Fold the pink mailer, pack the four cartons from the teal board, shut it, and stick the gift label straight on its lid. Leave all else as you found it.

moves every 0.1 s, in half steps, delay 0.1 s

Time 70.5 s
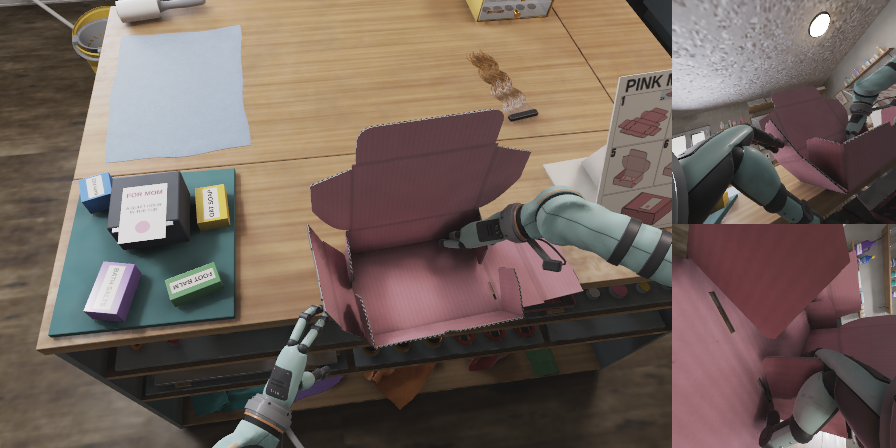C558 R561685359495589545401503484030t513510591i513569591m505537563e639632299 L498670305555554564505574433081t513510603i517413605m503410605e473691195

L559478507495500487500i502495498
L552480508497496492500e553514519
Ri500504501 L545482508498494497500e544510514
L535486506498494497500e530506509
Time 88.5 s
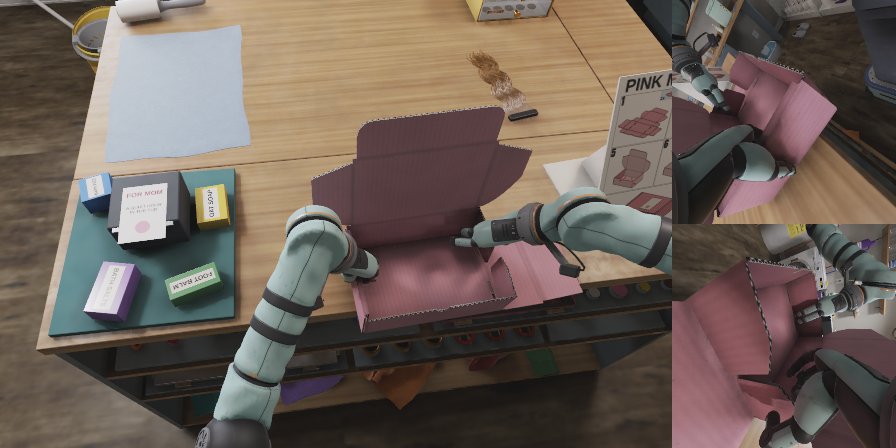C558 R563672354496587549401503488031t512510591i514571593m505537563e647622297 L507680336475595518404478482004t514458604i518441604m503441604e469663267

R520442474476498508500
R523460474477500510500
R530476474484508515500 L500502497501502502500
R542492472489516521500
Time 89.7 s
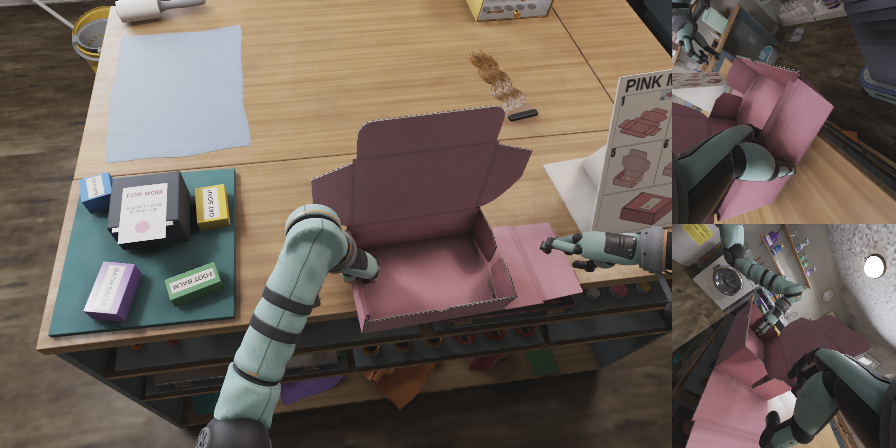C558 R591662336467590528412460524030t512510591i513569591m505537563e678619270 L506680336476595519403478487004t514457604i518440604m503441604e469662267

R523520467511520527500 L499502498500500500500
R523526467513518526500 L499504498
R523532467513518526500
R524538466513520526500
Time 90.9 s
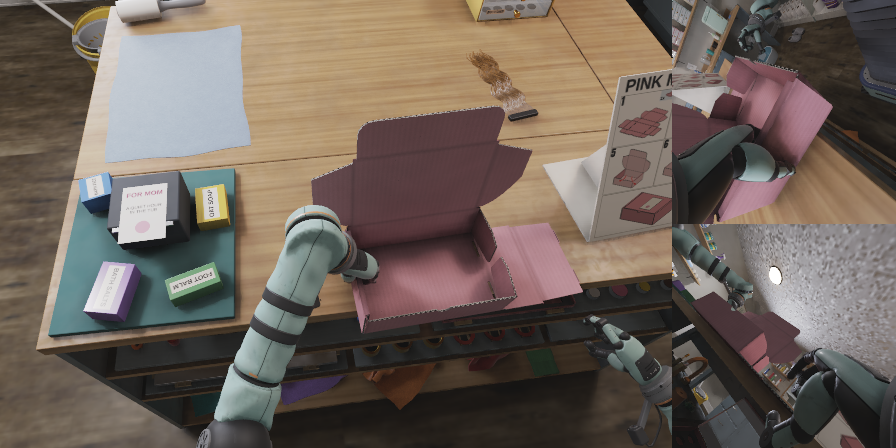C558 R606689316447548570466413535030t512510591i513569591m505537563e653685208 L507680336476595520403478487004t514457604i518441604m503441604e469663267

R497546480510514515500
hold
R500500500
hold
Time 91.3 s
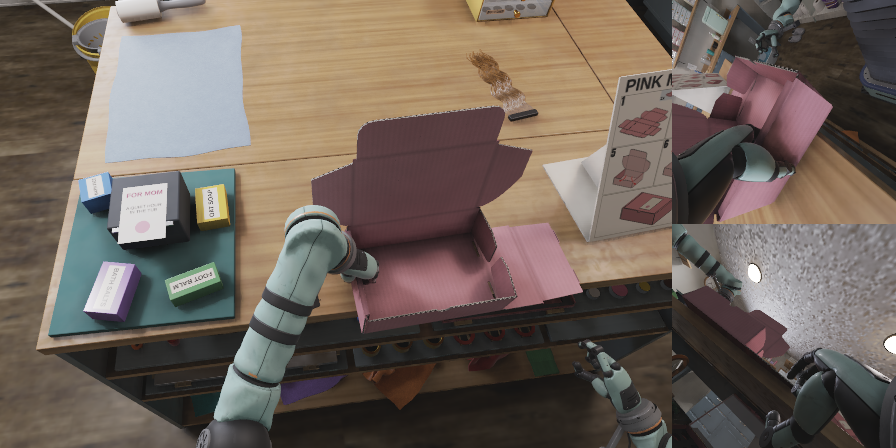C558 R606699311450536579480407530030t512510591i513569591m505537563e632691201 L506680336476595520403478487004t514457604i518440604m503441604e469663267

hold
Rt501499503i500502504m500500503
Rt502494509i501509511m499501517
Rt501487512i502516512m498519535
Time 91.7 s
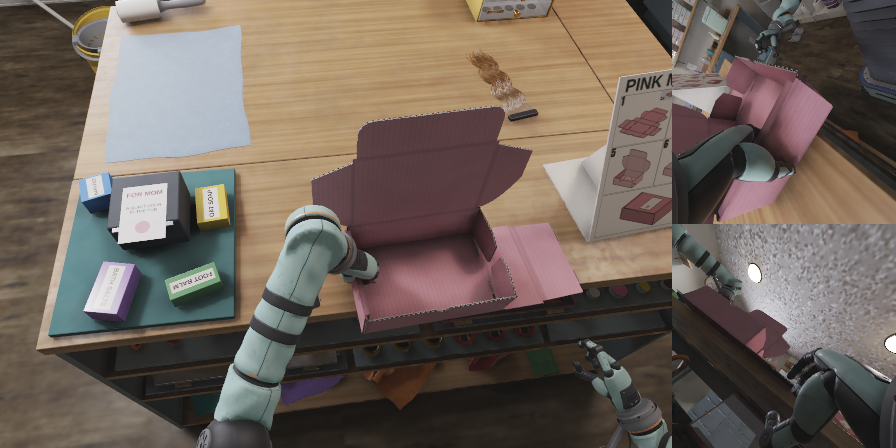C558 R607699311450536579480407531031t513509592i513570593m505536564e633691201 L507680336476595520403478487004t514457604i518440604m503441604e469663267

Rt499482510i503515509m498546539
Rt501486505i505511503m499546527
Rt500491500m500534509
Rt500497499m500519500
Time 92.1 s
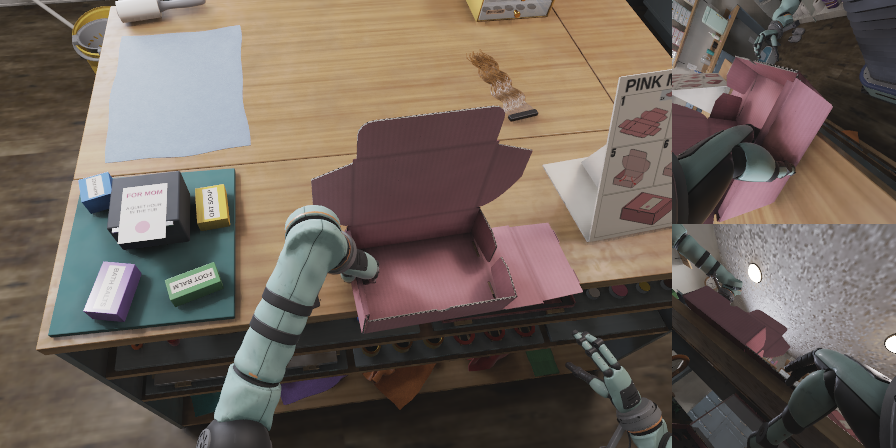C558 R607699311450536579480407531079t514492604i516589604m503577606e633691201 L507680336476595520403478487004t514457604i518440604m503441604e469663267

hold
Rt499499500
hold
hold
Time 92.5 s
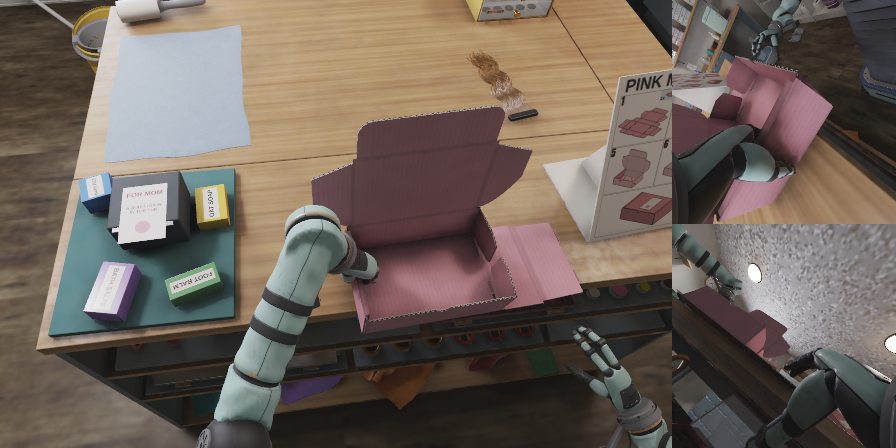C558 R607699311450536579480407531081t513489603i518589604m503590605e633691201 L507680336476595520403478487004t514457604i518440604m503441604e469663267

R500500503501498502500
R501510524507496505500
R505522545512492509500
R502522552515492509500
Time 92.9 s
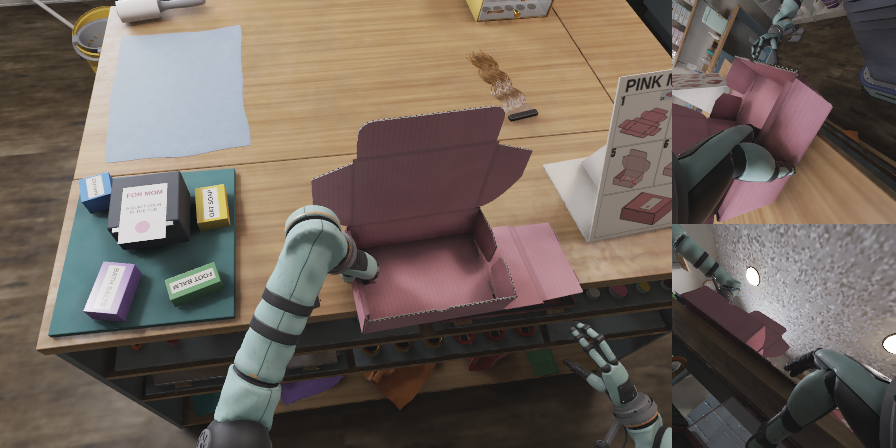C558 R607701315447532579482405527081t513489603i518589604m503590605e632692204 L507680336476595520403478487004t513457604i518440604m503441604e469663267

R499516551512494506500
R495508549505496503500
R493502546
R493500536e504500538
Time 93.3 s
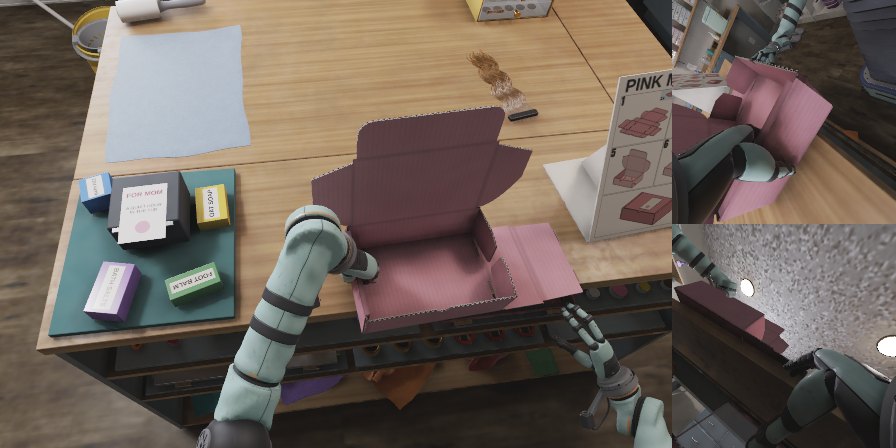C558 R606704326442524578486403519081t513489603i518589604m503590605e630695220 L507680336476595520403478487004t514457604i518441604m503441604e469663267

R495496527
R498482514
R498468507
R498458504496498498500
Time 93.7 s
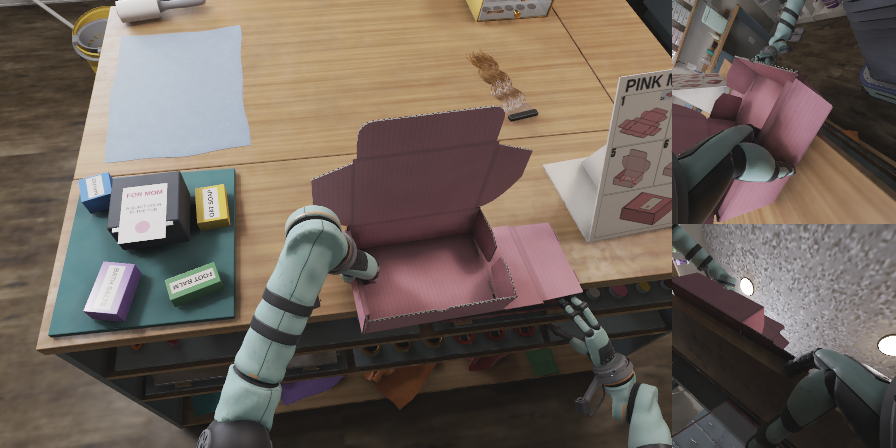C558 R605702331442524578486403519081t513489603i518589604m505584606e631695225 L507680336476595520403478487004t513457604i518441604m503441604e469663267

R501450504492496496500m498507499
R497434510484492490500m497509499e540490496 Lt500477488
R491420515479488483500m497512499e560482509
R488422507477486480500m497509499
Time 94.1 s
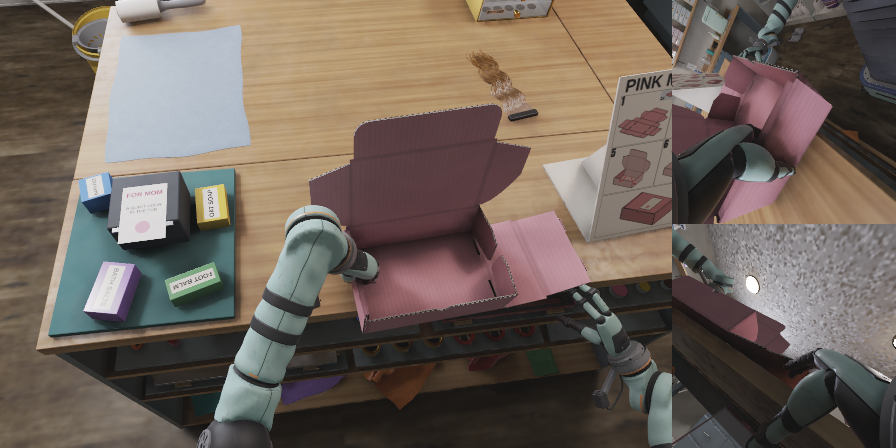C558 R605690332440534573479406526081t513489603i518589604m503589605e636693223 L507680336476595520403478487004t513458604i518440604m503441604e469663267

R488432494475486481500m499505499
R485440491476486478500
R481444492476486478500m500501500
R477448493477484477500m501499500
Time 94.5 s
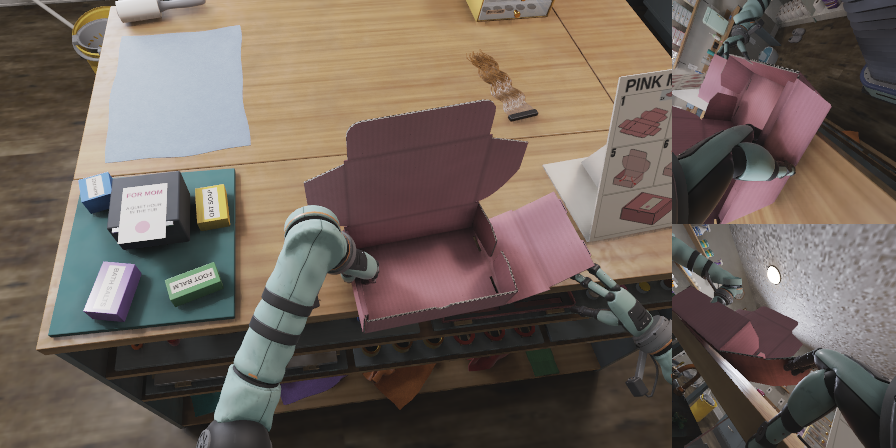C558 R601677331441556559460417539081t513489603i518588605m502595604e662681230 L507680336476595520403479487004t513458604i518440604m503441604e469663267

R475452494479482476500m501496501
R475456497479482476500i500502499m502495501
R474458500479484476500
R477464503484486480500i500503499
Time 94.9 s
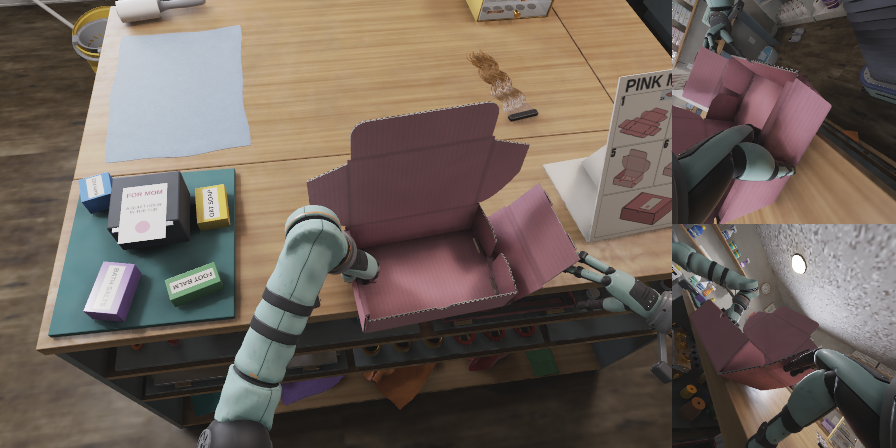C558 R596669330447574541442433545081t513489603i517587605m503591605e683646248 L507680336476595520403478487004t513458604i518440604m503441604e469663267

R477470503488488484500i501504499e494414551
R471474502489486486500e486440547
R467474506492484486500i501503499e480462546
R456474512492480486500e475488550
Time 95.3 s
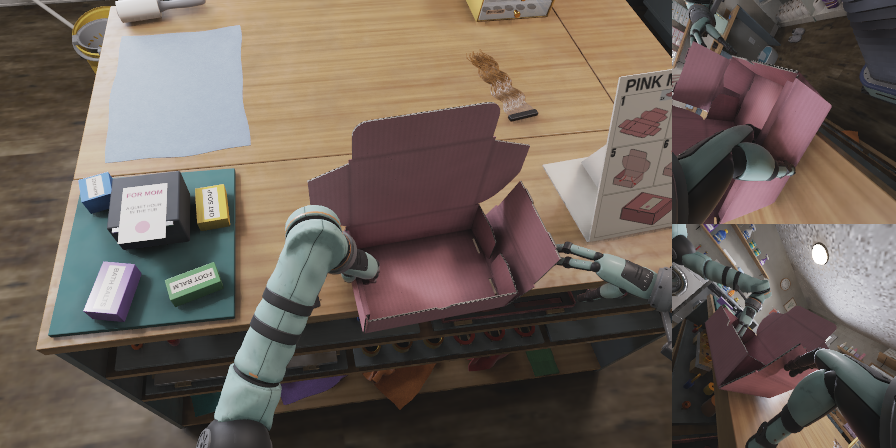C558 R591663330453583529430445545081t513489603i518589604m504590606e683623261 L507680336476595520403478487004t513458604i518440604m503441604e469663267

R450478514492476486500e469506555
R465486507494484489500
R486492501
hold
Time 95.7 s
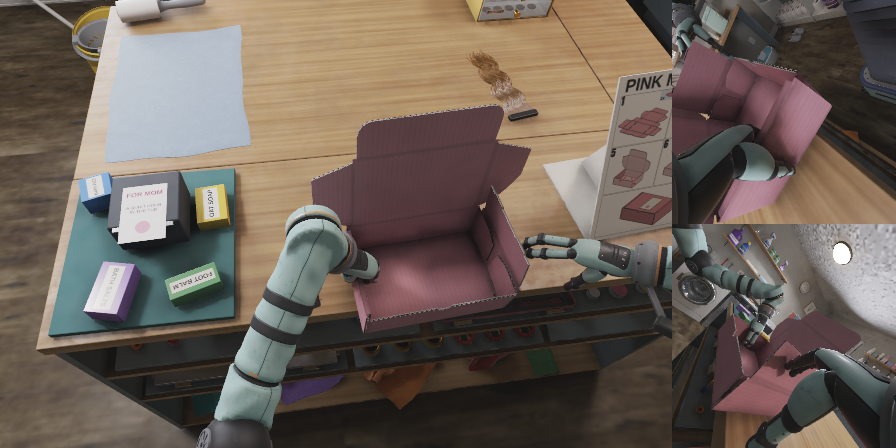C558 R584660332457588519420453538081t513489603i518590604m504590606e677621271 L507680336476595520403478487004t513457604i518440604m503441604e469663267

Ri501500500
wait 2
R497498500
R496500501
Ri500499500
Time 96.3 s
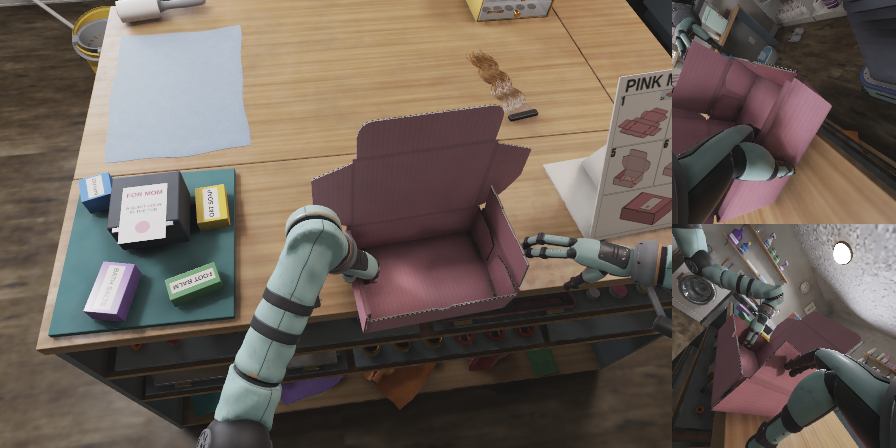C558 R584660332457588519420453538081t513489603i518590604m504590606e677621271 L507680336476595520403478487004t513457604i518440604m503441604e469663267

R496498498
hold
hold
R471484518499486496500t500505502i500490502m500494500
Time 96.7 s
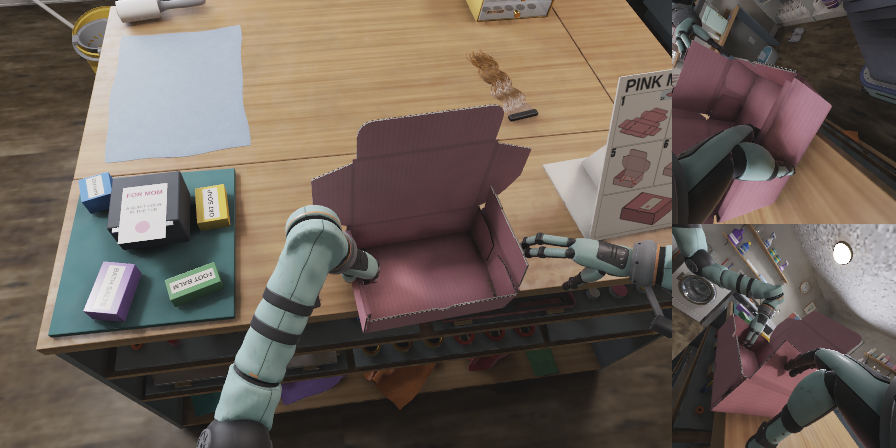C558 R583660332457588519420453538081t513489603i518589604m504590606e677621271 L507680336476595520403478487004t513457604i518440604m503441604e469663267

R446474535499474493500t500511502i500484502m500489500
R448484531505476493500t500512501i500486501m500489500
R464498518512480496500t500511500i500497499m500489499
R474508513516482498500t500508500i500499500m500496500
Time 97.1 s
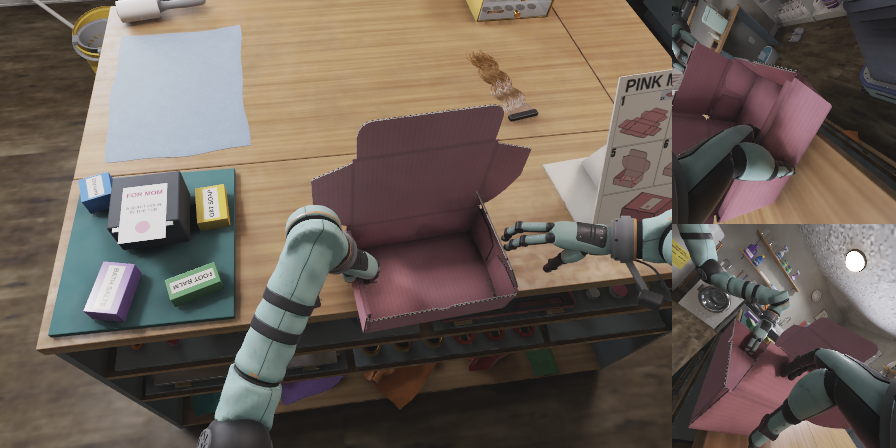C558 R575657337458590514414456526068t513497605i518573606m504581606e670626280 L507680336476595520403478487004t513457604i518440604m503441604e469663267

R479514512518482496500t500505499i500501500m500495500
R479516512518482494500t500503498m500496500
R477518513518482491500t500499500i500496500m500495500
R477520516520480490500t501512500i500490499m500492499
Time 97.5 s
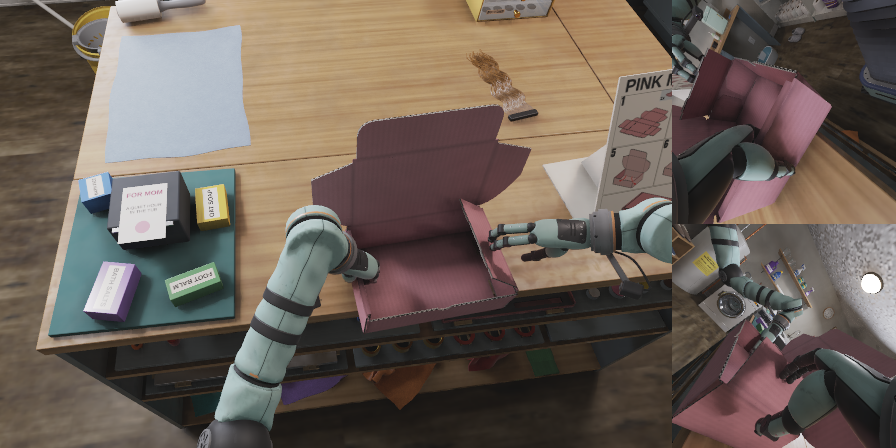C558 R570660340458588519411456507054t513506605i518571606m504574605e664632284 L507680336476595520403478487004t513457604i518440604m503441604e469663267

R478522517519480488500t500501500i500502500m499500500
R479524522522484486500
R481528525526488482500i500508500
R486528521528492481500m500501500
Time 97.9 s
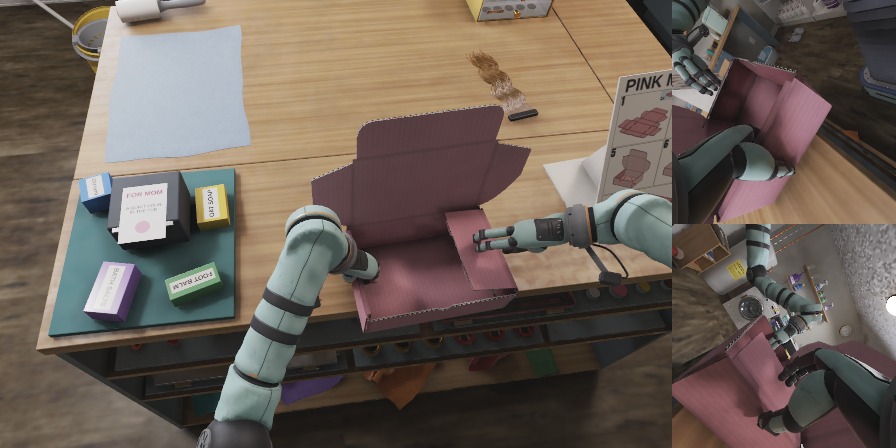C558 R566665344461588527408463488048t513509605i518569605m503571605e657636288 L507680336476595520403478487004t513457604i518440604m503441604e469663267

R492524516530498479500i500502500
R499526511526504477500
R502526509522510476500e497476510
R508522507517512476500i501497500
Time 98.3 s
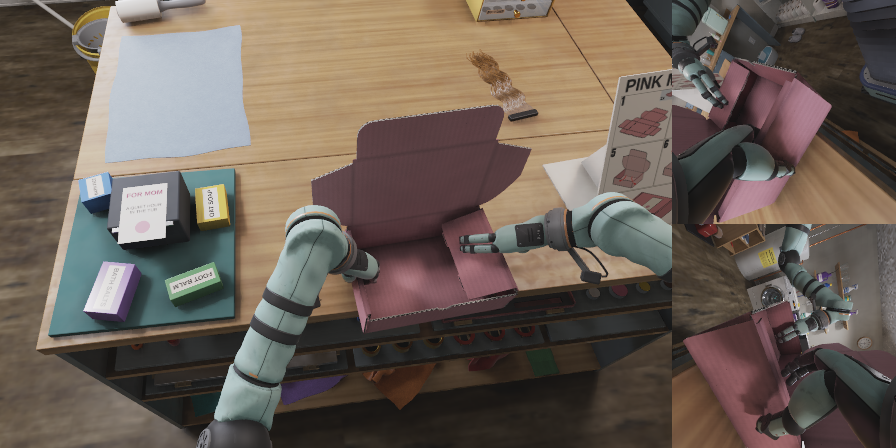C558 R564671349473586544404481479054t513507605i517576605m503572605e654636290 L507680336476595520403478487004t513457604i518440604m503441604e469663267

R512518503511512479500i501496500
R511514501504512479500i500495500
R507508499498512481500
R503504500496508488500i500496500
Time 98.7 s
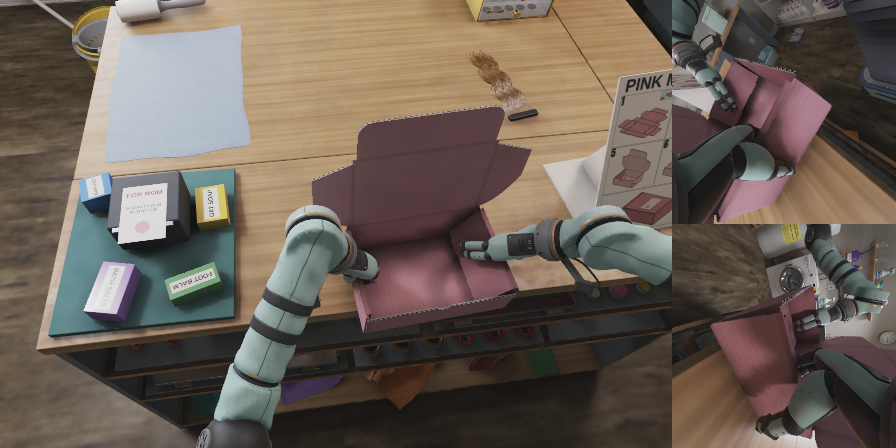C558 R567675350491584554401498486053t513507605i518574605m503572605e654631292 L507680336476595520403478487004t513457604i518440604m503441604e469663267

hold
Ri500496501
hold
R500498500499500498500t500502500i500498501m500497500
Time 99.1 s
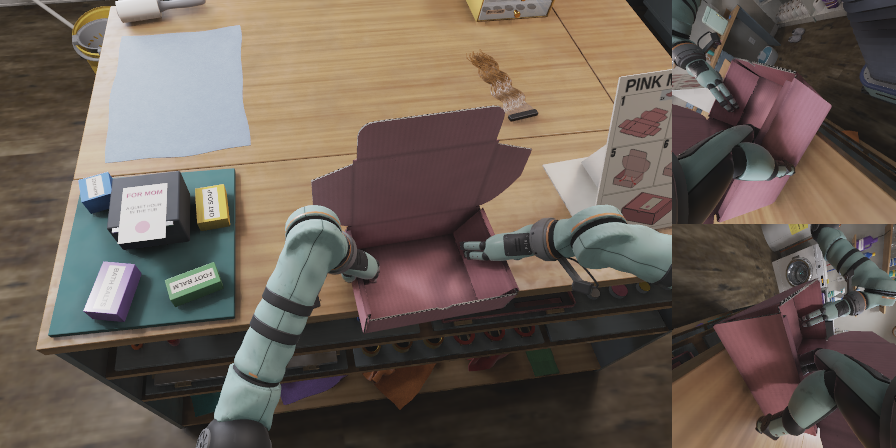C558 R568676350498585552401503490052t513507605i518572605m503572605e653630293 L507680336476595520403478487004t513457604i518440604m503441604e469663267

R502502499488500497500t500504500i500499500m500495500
R502504499478500497500i500501500
R502504499475500497500t500504500m500498500
R503504498473500495500t500504500m500501500
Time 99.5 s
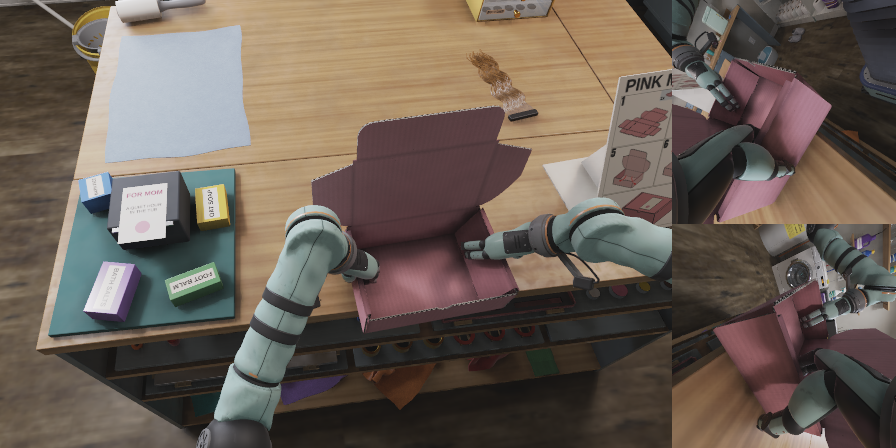C558 R568677350499589545401504489048t513510605i518572606m503569605e651629294 L507680336476595520403478487004t513457604i518440604m503441604e469663267

R504504499475500497500t500504500i500501500
R504502502478500497500t500504500
R503504500486498498500t500504500i500501500
R502504499494496499500t500504500m501500500
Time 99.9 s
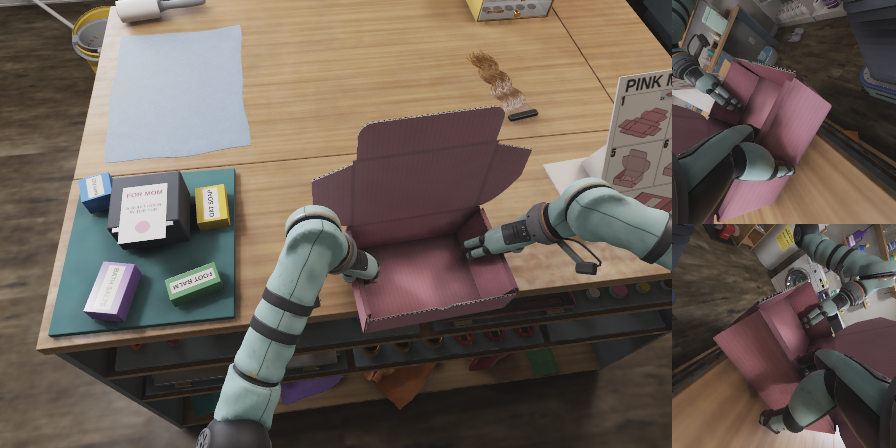C558 R569678349501596527401504489046t513514605i518573606m503571605e647628296 L507680336476595520403478487004t513457604i518440604m503441604e469663267

R499504498497496500500t500504500i500501500
R496504498497494500500t499504500
R496504498497494500500t499504500i500501500
R496504498498494501500t500504500i500501500
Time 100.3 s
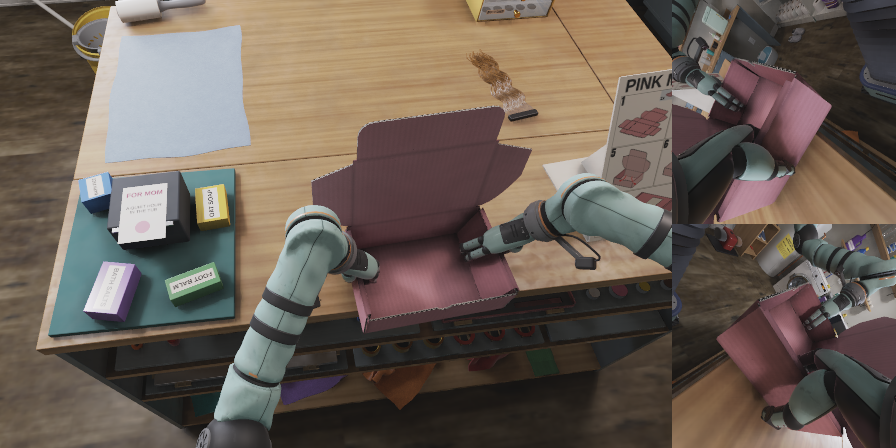C558 R568679349500597524401504485042t513518605i518574606m503572605e645629297 L507680336476595520403478487004t513457604i518440604m503441604e469663267

R498502497498496501500t500504500
R498500497497496500500t500504500i500501500
R499500498t500504500i500501500
hold
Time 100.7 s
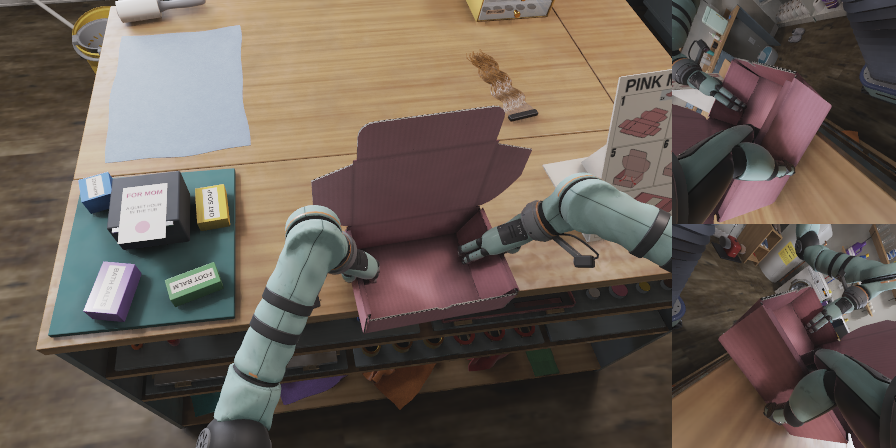C558 R568680349499598522402503481038t513523605i518575606m503572605e644630297 L507680336476595520403478487004t513457604i518440604m503441604e469663267

Rt500503500i500501500
Rt500504500i500501500m500500501
R502498499m500500501
Rt500504500i500502500
Rt500504498i500498500m500497499
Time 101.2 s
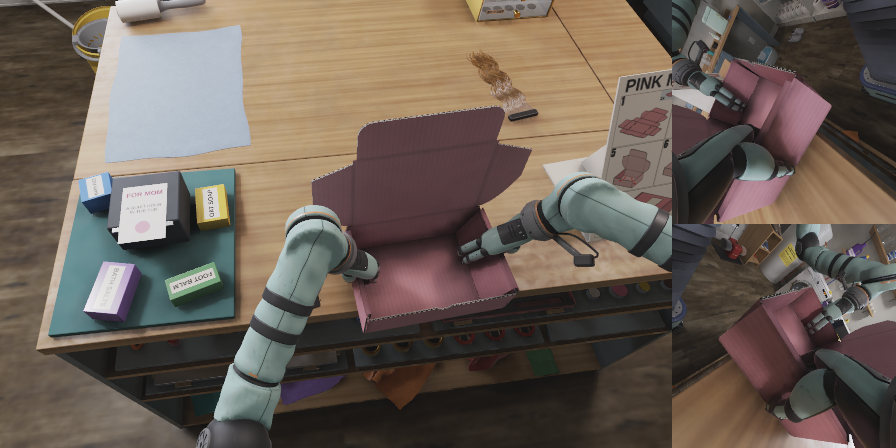C558 R568680349499598522402503481035t513527605i518576606m503573606e644630297 L507680336476595520403478487004t513457604i518440604m503441604e469663267

Rt501514494i499490500m500493498
Rt503524489i499482499m500489498
R502498499t503525488i499482499m500489498
Rt503525488i500486498m500491499 Lt501477487i500513497
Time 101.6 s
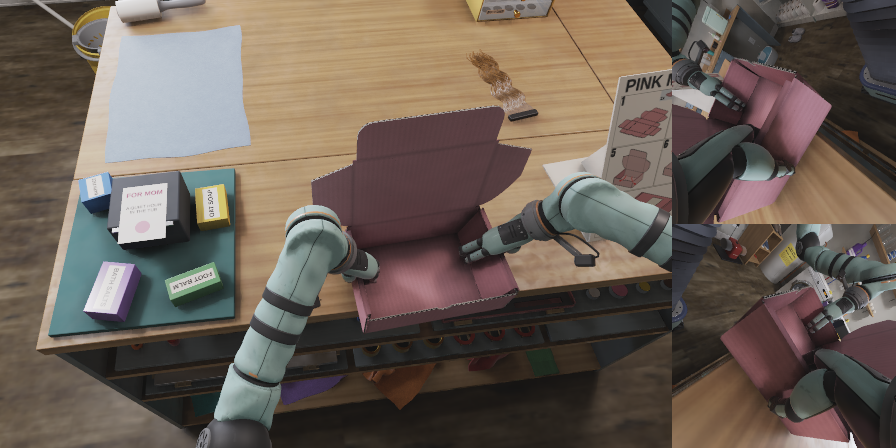C558 R568680349499598522402503481025t513531603i517570606m503569604e644630297 L507680336476595520403478487004t513457604i518440604m503441604e469663267

Rt503524489i500487498m500491499
R498498497
R499498498t503524489
hold
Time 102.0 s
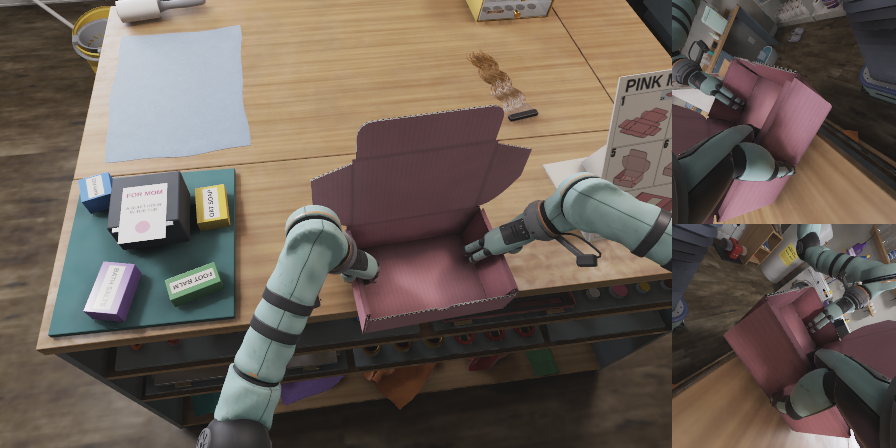C558 R569681349499598522402503481016t513536603i517564605m503563604e645630297 L507680336476595520403478487004t513457604i518440604m503441604e469663267

Rt502521489
hold
Rt502521489i500488497m500492498
Rt503523489
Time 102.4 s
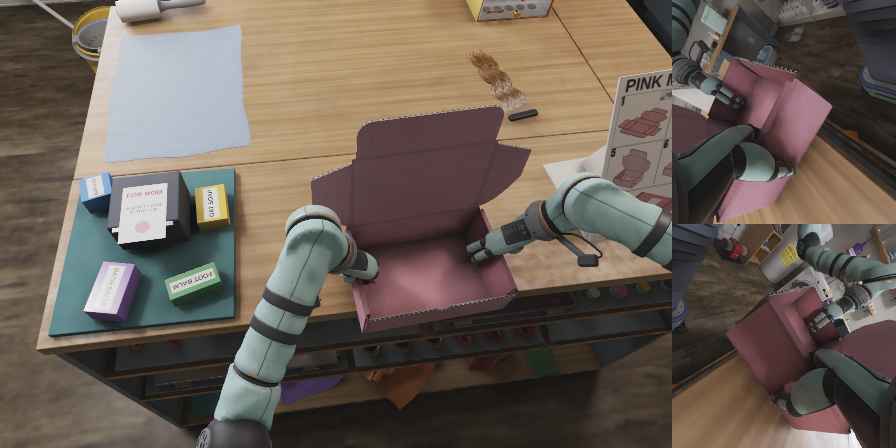C558 R570681349499598522402503481011t513538602i517562605m503562604e645630297 L506680336476595520403478487004t513458604i518441604m503441604e469663267

hold
Rt503523488m500494499
hold
hold
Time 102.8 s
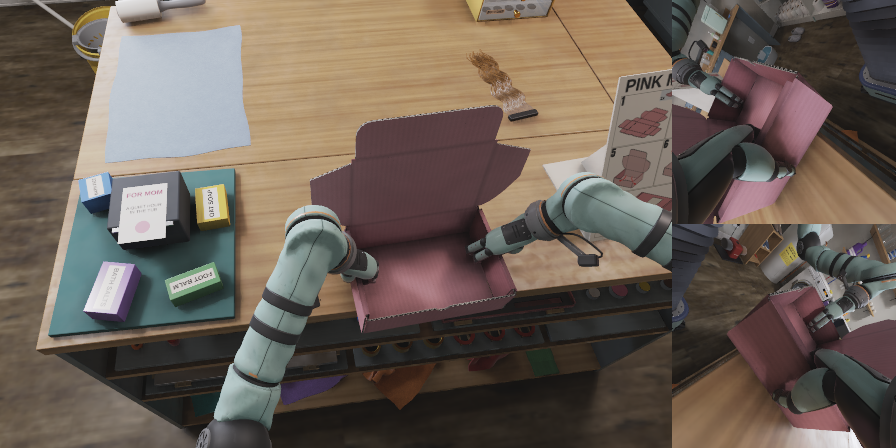C558 R570681349499598522402504481004t513540603i518557604m503557604e645630297 L506680336476595520403478487004t513458604i518441604m503442604e469663267

hold
R493496498
R496496498
hold
R496496498
Rt502522488
R499496498m501495498
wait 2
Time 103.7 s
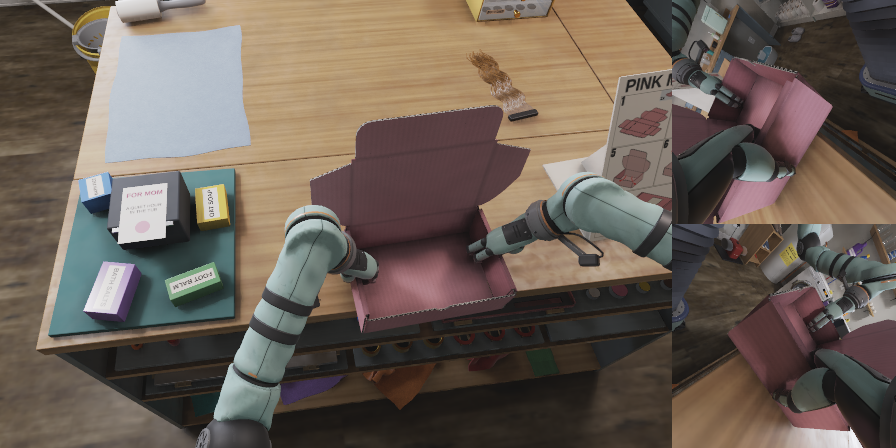C558 R570681349499598522402503481004t513541602i518558604m503558604e645630297 L506680336476595520403478487004t513458604i518441604m503442604e469663267

R488498524501502502500t502520489 L491504527
R479498552 L482504558
R474498561500504500500 L479504570
R475498563t502522489i500489497m500491497 L477502571
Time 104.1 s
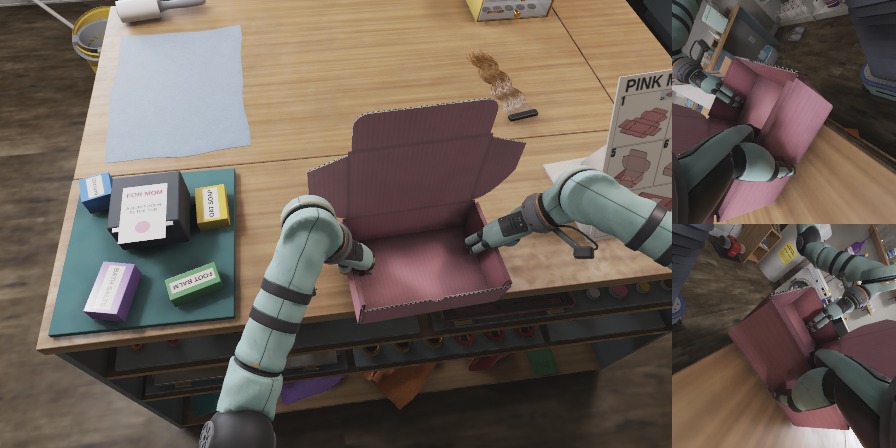C558 R568681354499598522402503481004t513542602i518558604m504559604e640631299 L504680342476595519403478487004t513458604i518441604m503442604e471660270

R474498561502504499500 L479502570
R476498560 L479502567
R480498549503504500500t502523488 L483500556
R481498540 L486500547
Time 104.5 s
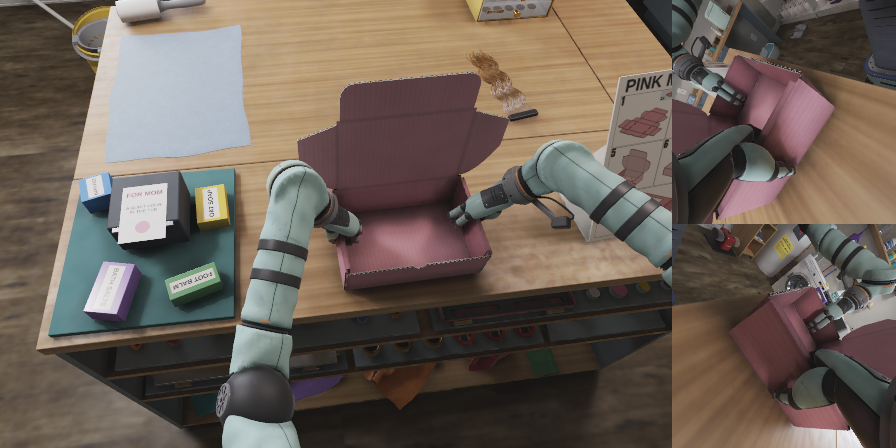C558 R563681368500598521401503484004t513542603i518558604m504558604e623631303 L499680358476595519403478487004t513458604i518441604m503441604e478648279

R484498538 L488500540
R489498521502502499500 L491500527
hold
R496498495
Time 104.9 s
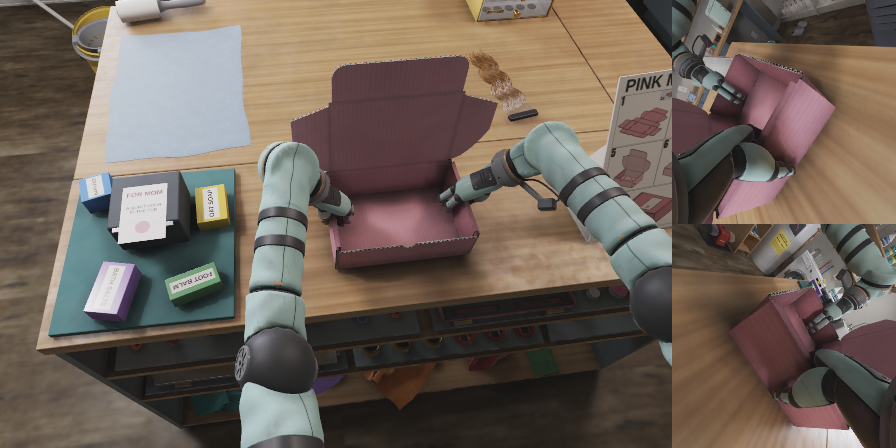C558 R560681376500598522401503486004t513542603i518558604m504558604e601627303 L496680367476595519403478487004t513458604i518441604m503441604e485634286

hold
hold
Rt502521488i499490497 Li500511498
Rt501511495i499495499m500496499 Lt500488495i500505499m500503499
Rt500499500i500501500m500500501 L502500496t500501500i499500500m500500501
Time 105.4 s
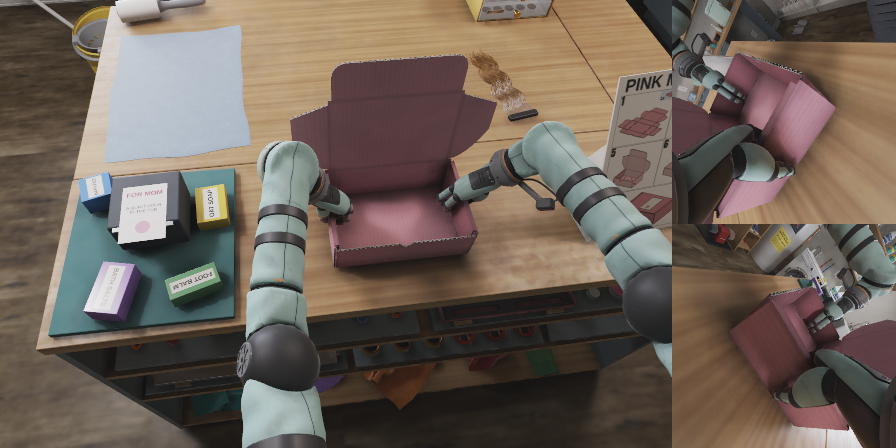C558 R560680376500598522401503486004t513542603i518558604m504558604e599626303 L496680367476595519403478487004t513458604i518441604m503441604e485634286

Rm500501500 Li500499500m500499500
Rt500499500i501502500m500502500 Lt500501500i500498500m500498500
Rt500499499i500502500m500503499 Lt500501499i500498500m500497500
Rt500498499i500503500m500504500 Lt500503499i500497500m500496500
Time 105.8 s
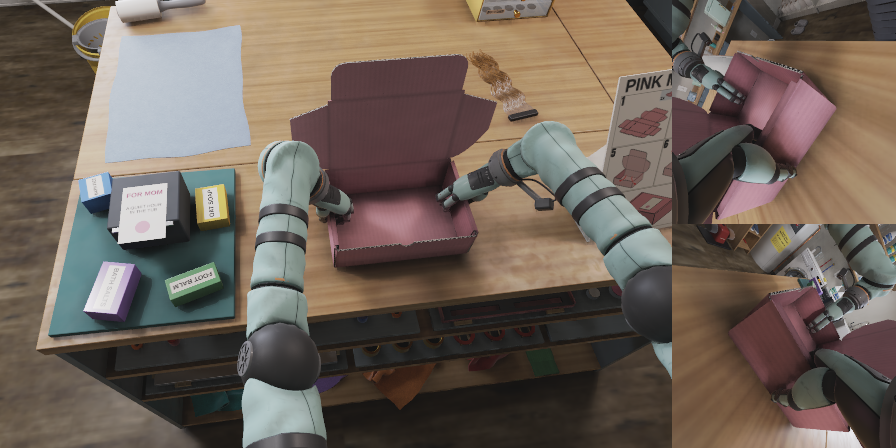C558 R560681376500598522401503486009t513539604i518560605m504560605e599626302 L496681367476595519403478487009t513461604i518439604m503439605e485634286

Rt500485500i500510501m500509501 Lt500515498i500489500m500490500
Rt500471500i500515501m500514501 Lt500530498i500481500m500486500
Rt500469500i500518500m500517500 Lt500528501i500473499m500482501
Rt500478500i499511500m500511500 Lt499522501i500474498m500488500
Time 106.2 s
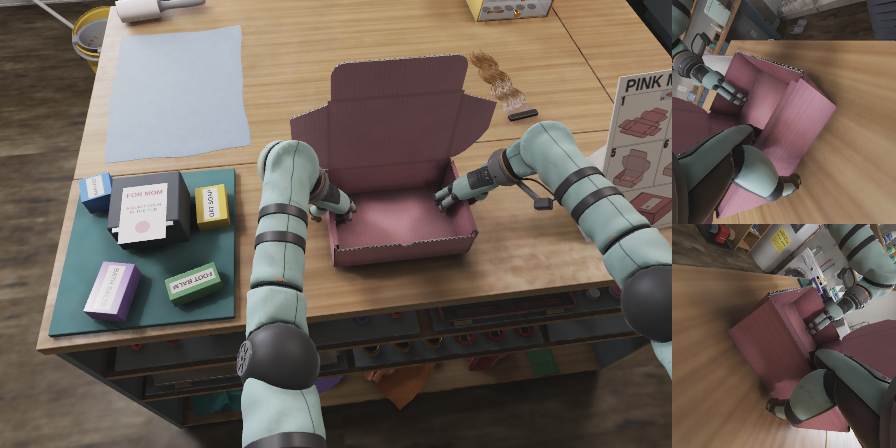C558 R560681376500597522401503486037t513522604i518572606m503571605e599626303 L496680367476595519403478487036t513478603i517430605m503428605e485634286

Rt500490500i499504500m500504500 Li501479497m500495500
Ri500499500m500499500 Li501484495m500501500
R502498493i500497500m500496500 Li502491496m500504500
Ri500496500m500496500 Li502496498m500504500
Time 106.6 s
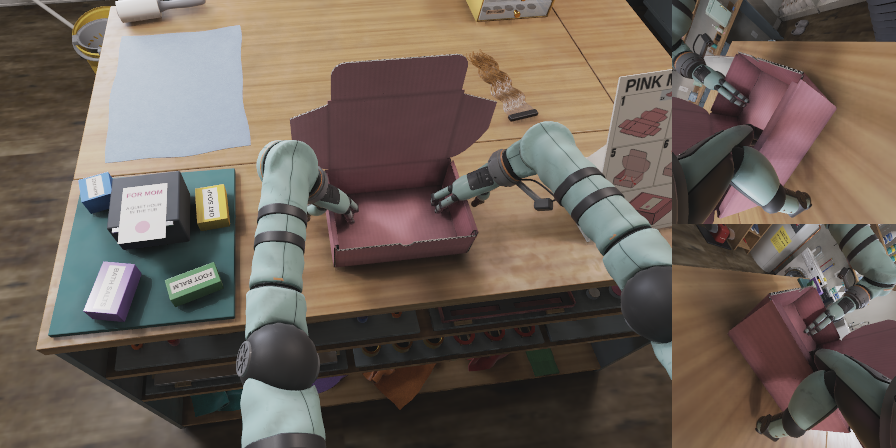C558 R560681376500598522401503486059t513506604i518578605m503578605e599626302 L496680367476595519403478487067t512493604i517407602m503420605e485634286

Ri500496500m500495500 Li502499500m500505500
Ri500495500 Li502501500m500505500
Li502503501
Li502505502
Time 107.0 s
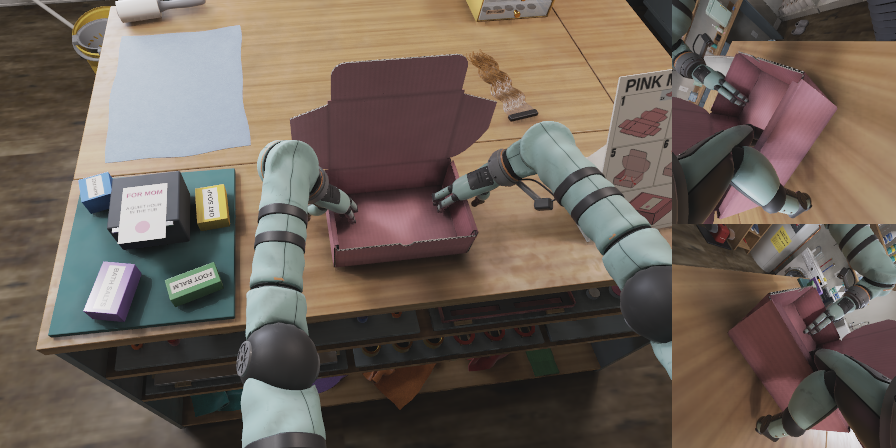C558 R560681376500597522401503486054t513506604i518573605m504573605e599626302 L496680367476595519403478487065t512494604i517406602m503426605e485634286

Li502506502
Li502508503
Li502509503
Li502510503
Li501511504
Li501512503
Li501512503
